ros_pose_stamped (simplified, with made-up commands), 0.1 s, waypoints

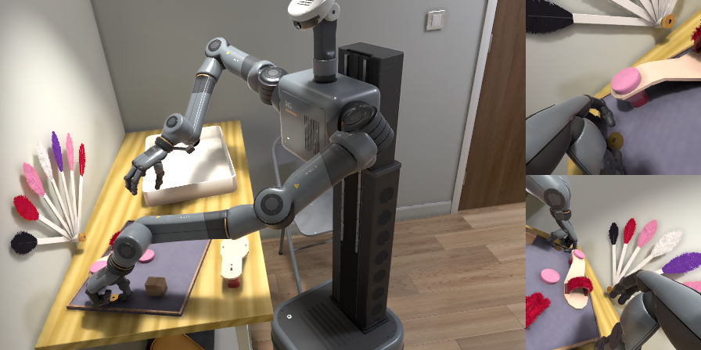R 550 -284 143, 30 -3 -95, 93 21 28, 67, tips 17 5 124, 27 89 125, 6 89 124, -13 40 66. L 751 4 8, -2 0 -100, -91 41 1, 22, tips 17 -20 107, 26 -73 109, 6 -44 75, -13 -40 66. Base. Camera 737 921 815, -39 -77 -50, -87 49 -8
right_pose: {position: {x: 0.5495, y: -0.2839, z: 0.1432}, orientation: {x: 0.621, y: 0.769, z: 0.082, w: 0.126}}
right_gripper: {position: 0.0674}
right_thumb: {thumb_x: 0.0166, thumb_y: 0.0049, thumb_z: 0.1237}
right_index: {index_x: 0.0274, index_y: 0.0888, index_z: 0.1247}
right_middle: {middle_x: 0.0056, middle_y: 0.0886, middle_z: 0.1243}
right_ring: {ring_x: -0.0131, ring_y: 0.0402, ring_z: 0.0662}
left_pose: {position: {x: 0.7506, y: 0.0045, z: 0.0076}, orientation: {x: 0.545, y: -0.838, z: -0.004, w: 0.007}}
left_gripper: {position: 0.0217}
left_thumb: {thumb_x: 0.0173, thumb_y: -0.0202, thumb_z: 0.1073}
left_index: {index_x: 0.0264, index_y: -0.0730, index_z: 0.1089}
left_middle: {middle_x: 0.0056, middle_y: -0.0438, middle_z: 0.0747}
left_ring: {ring_x: -0.0131, ring_y: -0.0404, ring_z: 0.0665}
base: {forward: 0.0000, left: 0.0000, turn_left: 0.000}

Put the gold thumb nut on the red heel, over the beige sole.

right_pose: {position: {x: 0.5494, y: -0.2832, z: 0.1431}, orientation: {x: 0.624, y: 0.767, z: 0.085, w: 0.122}}
right_gripper: {position: 0.0677}
right_thumb: {thumb_x: 0.0165, thumb_y: 0.0050, thumb_z: 0.1237}
right_index: {index_x: 0.0274, index_y: 0.0883, index_z: 0.1247}
right_middle: {middle_x: 0.0056, middle_y: 0.0881, middle_z: 0.1243}
right_ring: {ring_x: -0.0133, ring_y: 0.0403, ring_z: 0.0656}
left_pose: {position: {x: 0.7506, y: 0.0041, z: 0.0070}, orientation: {x: 0.545, y: -0.838, z: -0.004, w: 0.007}}
left_gripper: {position: 0.0218}
left_thumb: {thumb_x: 0.0173, thumb_y: -0.0225, thumb_z: 0.1073}
left_index: {index_x: 0.0262, index_y: -0.0706, index_z: 0.1090}
left_middle: {middle_x: 0.0056, middle_y: -0.0437, middle_z: 0.0751}
left_ring: {ring_x: -0.0131, ring_y: -0.0403, ring_z: 0.0668}
